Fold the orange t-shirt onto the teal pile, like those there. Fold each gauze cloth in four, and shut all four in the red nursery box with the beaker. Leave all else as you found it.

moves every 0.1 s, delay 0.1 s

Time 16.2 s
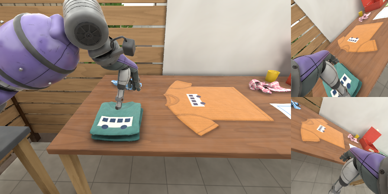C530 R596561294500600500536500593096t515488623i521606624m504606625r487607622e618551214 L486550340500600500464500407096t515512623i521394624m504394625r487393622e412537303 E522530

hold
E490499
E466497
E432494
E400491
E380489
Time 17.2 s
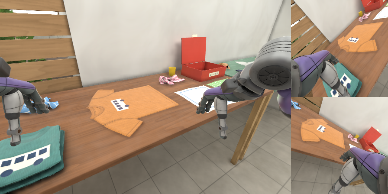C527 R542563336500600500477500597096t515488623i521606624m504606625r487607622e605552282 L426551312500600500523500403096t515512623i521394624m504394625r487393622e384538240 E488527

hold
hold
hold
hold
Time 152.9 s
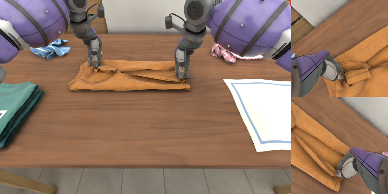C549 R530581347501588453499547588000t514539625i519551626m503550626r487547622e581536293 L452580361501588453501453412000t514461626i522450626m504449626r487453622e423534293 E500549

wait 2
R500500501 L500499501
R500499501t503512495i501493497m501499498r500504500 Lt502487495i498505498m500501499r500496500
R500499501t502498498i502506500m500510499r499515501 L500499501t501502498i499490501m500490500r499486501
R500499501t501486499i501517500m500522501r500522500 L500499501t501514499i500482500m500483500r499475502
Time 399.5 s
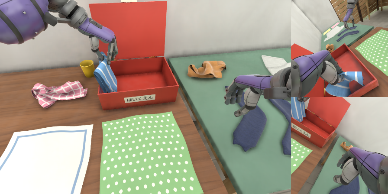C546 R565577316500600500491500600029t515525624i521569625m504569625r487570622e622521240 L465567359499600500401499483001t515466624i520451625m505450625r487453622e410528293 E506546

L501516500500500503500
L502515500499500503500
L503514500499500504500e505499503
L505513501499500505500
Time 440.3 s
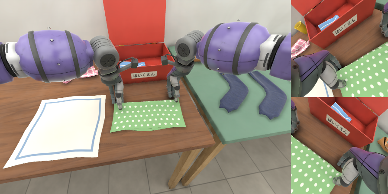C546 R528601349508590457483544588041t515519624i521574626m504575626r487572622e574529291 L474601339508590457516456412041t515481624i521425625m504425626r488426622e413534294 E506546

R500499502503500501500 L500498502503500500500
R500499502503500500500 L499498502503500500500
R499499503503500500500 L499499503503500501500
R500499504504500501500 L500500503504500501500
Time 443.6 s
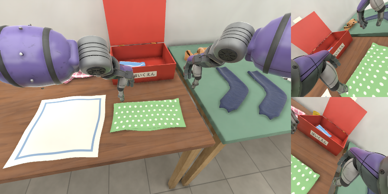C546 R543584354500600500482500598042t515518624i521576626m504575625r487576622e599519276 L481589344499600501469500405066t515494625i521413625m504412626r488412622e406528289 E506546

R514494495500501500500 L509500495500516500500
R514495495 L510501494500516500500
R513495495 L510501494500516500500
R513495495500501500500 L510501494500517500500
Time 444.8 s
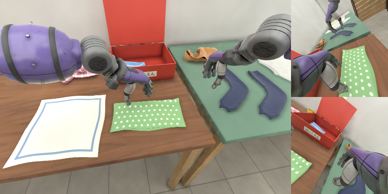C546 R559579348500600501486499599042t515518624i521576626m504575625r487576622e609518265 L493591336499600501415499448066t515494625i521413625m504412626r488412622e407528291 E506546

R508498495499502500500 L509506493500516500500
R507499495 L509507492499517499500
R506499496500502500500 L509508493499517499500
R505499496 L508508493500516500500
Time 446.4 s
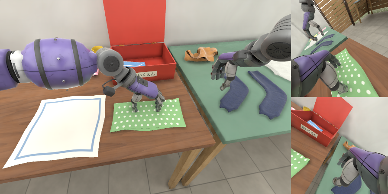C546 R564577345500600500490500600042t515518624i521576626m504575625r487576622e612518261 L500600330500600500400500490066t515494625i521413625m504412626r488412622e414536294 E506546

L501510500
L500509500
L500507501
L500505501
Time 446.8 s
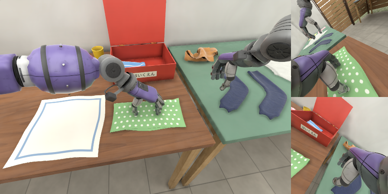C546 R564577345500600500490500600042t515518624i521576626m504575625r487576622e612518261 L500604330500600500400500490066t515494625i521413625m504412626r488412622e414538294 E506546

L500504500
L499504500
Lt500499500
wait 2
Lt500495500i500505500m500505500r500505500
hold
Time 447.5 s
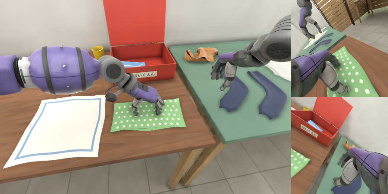C546 R564577345500600500490500600042t515518624i521576626m504575625r487576622e612518261 L501604331501600500400501490066t515494625i521413625m504413625r488412622e415539295 E506546

hold
Lt500495500i500505500m500505500r500505500
L499504499i500505500m500505500r500505500
Lt500495500i500505500m500505500r500505500
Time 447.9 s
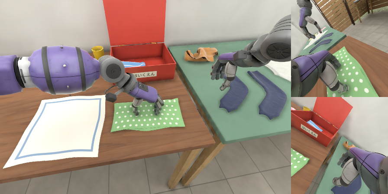C546 R564577345500600500490500600042t515518624i521576626m504575625r487576622e612518261 L501604331500600500400501490060t515492624i521417625m504417625r488417622e415539295 E506546

Lt500495500i500505500m500505500r500505500
Lt500495500i500505500m500505500r500505500
Lt500495500i500505500m500505500r500505500
Lt500495500i500505500m500505500r500505500
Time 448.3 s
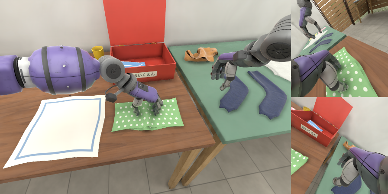C546 R564577345500600500490500600042t515518624i521576626m504575625r487576622e612518261 L501604331500600500400501490052t515489624i521422625m504422625r488424622e415539295 E506546

Lt500495500i500505500m500505500r500505500
Lt500495500i500505500m500505500r500506500
Lt500494500i500505500m500505500r500505500
Li500505500m500505500r500506500
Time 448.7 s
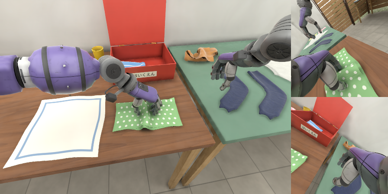C546 R564577345500600500490500600042t515518624i521576626m504575625r487576622e612518261 L501604331501600500400501490044t515486624i521426625m504428625r488430622e415539295 E506546

Lt500494500i500505500m500505500r500506500
Lt500494500i500505500m500505500r500506500
Lt500494500i501505500m500505500r500506500
Lt501494500i501505500m500505500r500506500
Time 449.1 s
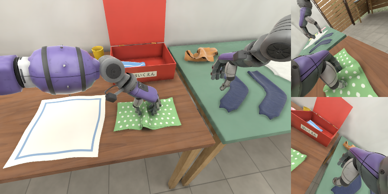C546 R564577345500600500490500600042t515518624i521576626m504575625r487576622e612518261 L501604331500600500400500490033t514481625i521432625m504434625r488438622e415539295 E506546

Lt501493500i500505500m500505500r500506500
Lt500493500i500505500m500505500r500506500
Lt500493500i500505500m500505500r500506500
Lt500492500i500506500m500505500r500506500
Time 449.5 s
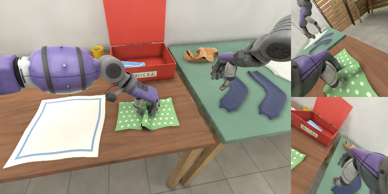C546 R564577345500600500490500600042t515518624i521576626m504575625r487576622e612518261 L501604331500600500400500490023t515476625i521437626m504440625r488446622e415539295 E506546

Lt501492500i500506500m500505500r500506500
Lt501492500i500506500m500505500r500505499
Lt501492500i500506500m500505500
Lt500491499i500506500m500505500
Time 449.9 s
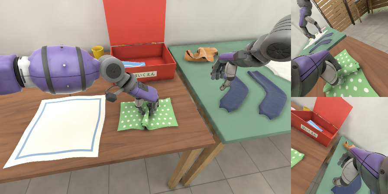C546 R564577345500600500490500600042t515518624i521576626m504575625r487576622e612518261 L501604331500600500400500490010t515470625i521444626m504446626r488452622e415539295 E506546

Lt500490499i500507499m500505500
Lt500496499i500508498m500506500
Lt501491498i500505498m500502499
Lt501485496i499506498m500503498
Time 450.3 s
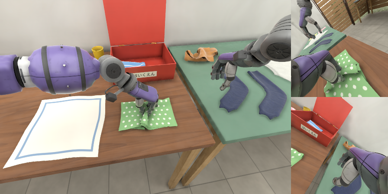C546 R564577345500600500490500600042t515518624i521576626m504575625r487576622e612518261 L501604331500600501400500490002t514467626i521450626m504450626r487453621e415538295 E506546

Lt502480494i499508497m500504497
hold
hold
hold
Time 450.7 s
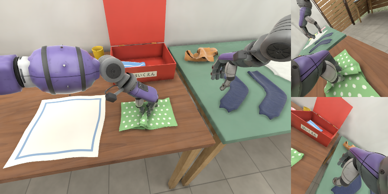C546 R564577345500600500490500600042t515518624i521576626m504575625r487576622e612518261 L500604331500600501400500490001t514466625i522450626m504450625r487453621e415538295 E506546

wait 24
L500504499
L500502499
L500500500
L500497500
L500494500
L500491500
L500490500
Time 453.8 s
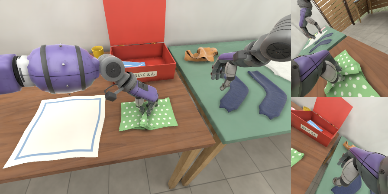C546 R564577345500600500490500600042t515518624i521576626m504575625r487576622e612518261 L500603331500600500400500490001t514465625i522450626m504450625r487453621e414538294 E506546

L500490500
L500489500
L500488500
L500486500
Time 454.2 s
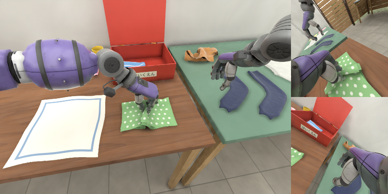C546 R564577345500600500490500600042t515518624i521576626m504575625r487576622e612518261 L500599331500600500400500490000t514465625i522450626m504450625r487453621e414536294 E506546

L500486500
L500485500e499489500
L500484500
L500483500
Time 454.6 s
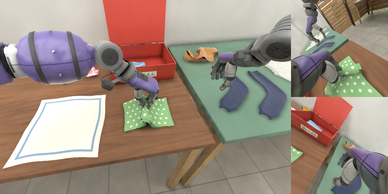C546 R564578345500600500490500600042t515518624i521576626m504575625r487576622e612518261 L500593331500600500400500490000t514465625i522450626m504450625r487453621e413533294 E506546

L500483500
L500482500
L500482500
L500482500
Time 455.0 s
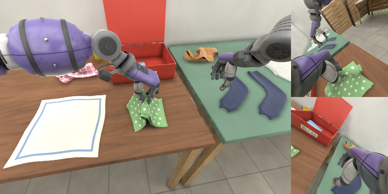C546 R564578345500600500490500600042t515518624i521576626m504575625r487576622e612518261 L500586331500600500400500490000t514465625i522450626m504450625r487453621e413530294 E506546

L500482500
L500482500
L500483500
L499483501500499500500e501489500
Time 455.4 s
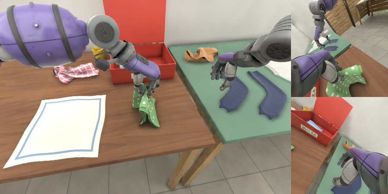C546 R564578345500600500490500600042t515518624i521576626m504575625r487576622e612518261 L500578331500600500400500490000t514465625i522450626m504450625r487453621e412527294 E506546

L498482502
L497482502500499500500
L496482502499499500500
L496482503500498500500
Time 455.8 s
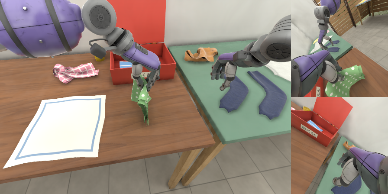C546 R564578345500600500490500600042t515518624i521576626m504575625r487576622e612518261 L500571331500600500401500489000t514465625i522450626m504450625r487453621e412523293 E506546

L496482503
L497486502500499500500
L498490502
L499495501
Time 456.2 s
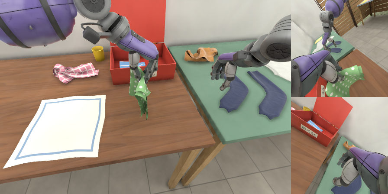C546 R564578345500600500490500600042t515518624i521576626m504575625r487576622e612518261 L498564332500600500401500487000t514465625i522450626m504450625r487453621e411520293 E506546

hold
hold
hold
hold
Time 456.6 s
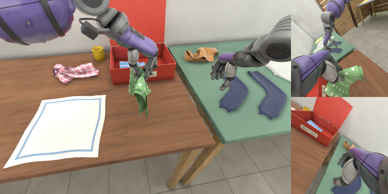C546 R564578345500600500490500600042t515518624i521576626m504575625r487576622e612518261 L498563332500600500401500487000t514465625i522450626m504450625r487453621e411520293 E506546

hold
hold
hold
hold
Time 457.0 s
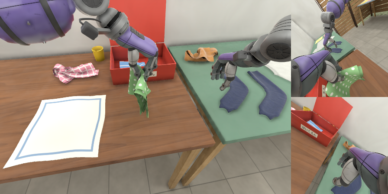C546 R564578345500600500490500600042t515518624i521576626m504575625r487576622e612518261 L498563332500600500401500487000t514465625i522450626m504450625r487453621e411520293 E506546

hold
hold
hold
hold
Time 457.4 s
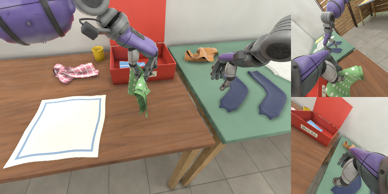C546 R564578345500600500490500600042t515518624i521576626m504575625r487576622e612518261 L498563332500600500401500487000t514465625i522450626m504450625r487453621e411520293 E506546

hold
R500500498 L498496502
R500499495 L496492503500499500500
R499499492 L493487505
R499498490 L490484507e498491497
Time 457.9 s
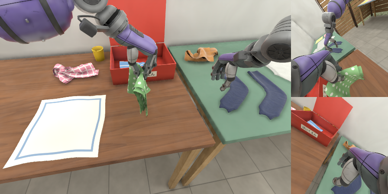C546 R564578344500600500490500600042t515518624i521576626m504575625r487576622e613518260 L497561333500600500401500487000t514465625i522450626m504450625r487453621e411519292 E506546

R499498489 L489482509
R499498488 L488483510500499500500
R499499488 L488486510
R499499489 L488488510
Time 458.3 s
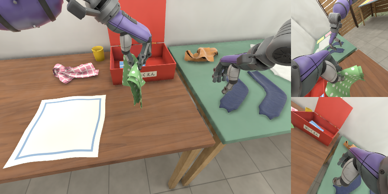C546 R564577340500600500490500600042t515518624i521576626m504575625r487576622e614518257 L493555336500600500401500486000t514465625i522450626m504450625r487453621e410517291 E506546

R499499489 L488490510
R499499488 L487493511500499501500
R500499488 L487496511
R500499488 L486497511
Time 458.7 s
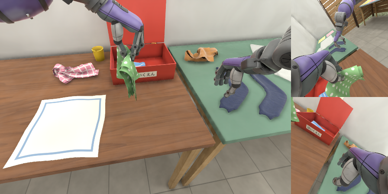C546 R563576335500600500490500600042t515518624i521576626m504575625r487576622e616518254 L487550340500600500401500485000t514465625i522450626m504450625r487453621e410516291 E506546

R500499489 L486498511
R500499488 L485498513
R500499488 L485498513500499500500
R500499488 L485499513
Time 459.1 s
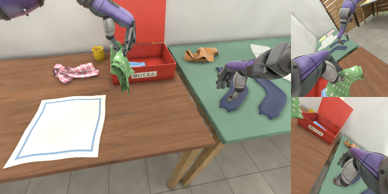C546 R563576330500600500490500600042t515518624i521576626m504575625r487576622e618519251 L481549345500600500401500485000t514465625i522450626m504450625r487453621e410516291 E506546

R500499488e502497493 L485499513
R500499488 L485499513
R501499489 L484498514
R501500488 L483500514
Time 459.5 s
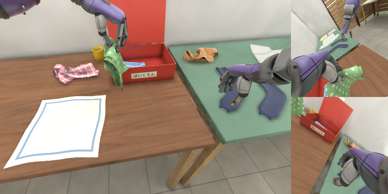C546 R564576325500600500490500600042t515518624i521576626m504575625r487576622e620519247 L475549351500600500401500484000t514465625i522450626m504450625r487453621e410517291 E506546

R501499488 L483499515
R500499488 L483499515
R500500491 L487499511
R500500494 L491500508e503496500
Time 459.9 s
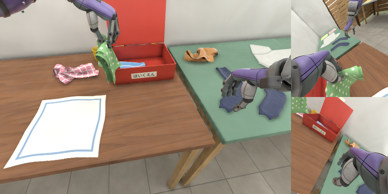C546 R564576320500600500490500600042t515518624i521576626m504575625r487576622e621520243 L468549357500600500401500484000t514465625i522450626m504450625r487453621e412518293 E506546

L495500505
hold
hold
L500500499500499500500
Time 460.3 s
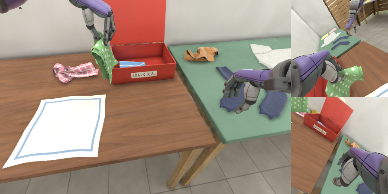C546 R564574318500600500490500600042t515518624i521576626m504575625r487576622e622520242 L465547359500600500401500484000t514465625i522450626m504450625r487453621e413516293 E506546

hold
hold
hold
hold
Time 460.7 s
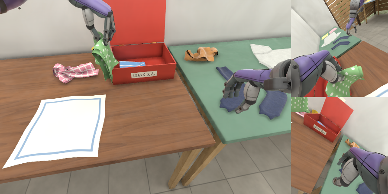C546 R564575318500600500490500600042t515518624i521576626m504575625r487576622e622520242 L465548359500600500401500483000t514465625i522450626m504450625r487453621e413516293 E506546

B505500500
B516500500
B532500500
R501502503 B546500500
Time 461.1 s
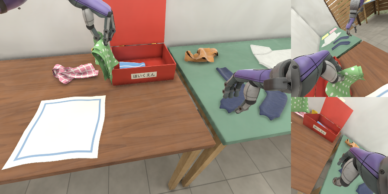C546 R564574318500600501490499600042t515518624i521576626m504575625r487576622e622521243 L465547359500600500401500483000t514465625i522450626m504450625r487453621e413516294 E506546

B555500500
B559500499
L500500500 B558500499
B550500500
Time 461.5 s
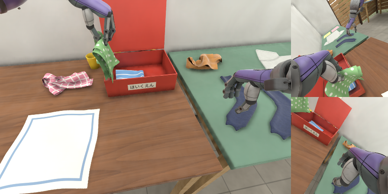C546 R564575318500600500490500600042t515518624i521576626m504575625r487576622e622520242 L465548359500600500401500483000t514465625i522450626m504450625r487453621e413516293 E506546

B538500500
B521500500
hold
hold
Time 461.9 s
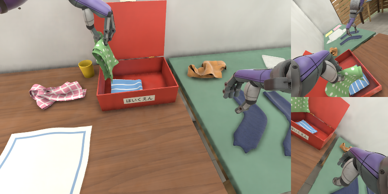C546 R564575318500600500490500600042t515518624i521576626m504575625r487576622e622520240 L465548358500600499401500483000t514465625i522450626m504450625r487453621e413516291 E506546

hold
hold
hold
hold
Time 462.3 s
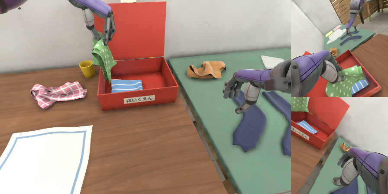C546 R564575318500600500490500600042t515518624i521576626m504575625r487576622e622520242 L465548359500600500401500483000t514465625i522450626m504450625r487453621e413516293 E506546

hold
hold
hold
hold
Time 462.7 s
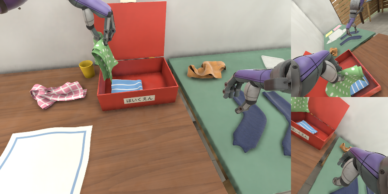C546 R564575318500600500490500600042t515518624i521576626m504575625r487576622e622520242 L465548359500600500401500483000t514465625i522450626m504450625r487453621e413516293 E506546

hold
hold
hold
hold
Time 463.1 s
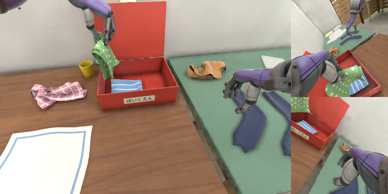C546 R564575318500600500490500600042t515518624i521576626m504575625r487576622e622520242 L465548359500600500401500483000t514465625i522450626m504450625r487453621e413516293 E506546

hold
hold
hold
hold
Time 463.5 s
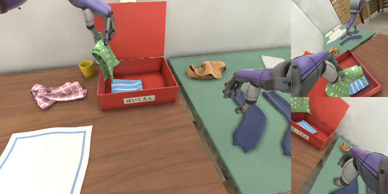C546 R564575318500600500490500600042t515518624i521576626m504575625r487576622e622520242 L465548359500600500401500483000t514465625i522450626m504450625r487453621e413516293 E506546

hold
hold
hold
hold
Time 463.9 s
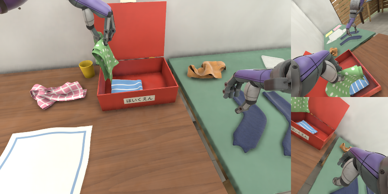C546 R564575318500600500490500600042t515518624i521576626m504575625r487576622e622520242 L465548359500600500401500483000t514465625i522450626m504450625r487453621e413516293 E506546

hold
hold
hold
hold
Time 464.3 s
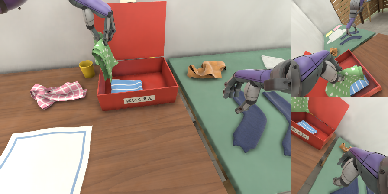C546 R564575318500600500490500600042t515518624i521576626m504575625r487576622e622520242 L465548359500600500401500483000t514465625i522450626m504450625r487453621e413516293 E506546

hold
hold
hold
hold
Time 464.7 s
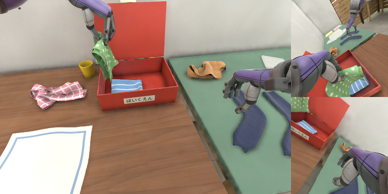C546 R564575318500600500490500600042t515518624i521576626m504575625r487576622e622520242 L465548359500600500401500483000t514465625i522450626m504450625r487453621e413516293 E506546

hold
hold
hold
L496500499
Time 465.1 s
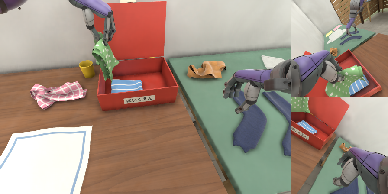C546 R564575318500600500490500600042t515518624i521576626m504575625r487576622e622520242 L465548359500600500401500483000t514465625i522450626m504450625r487453621e413516293 E506546

L491500498
L484500498
L480500497
L479500497
